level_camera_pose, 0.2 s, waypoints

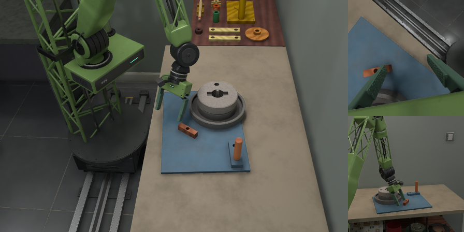R -65 929 929, -28 89 -36, -79 0 62, 98. Base. Camera 995, -4 71 70, 100 5 0
R484732482472589464421500562098 B500500500

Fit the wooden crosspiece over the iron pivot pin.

R489730477472589463422502562098
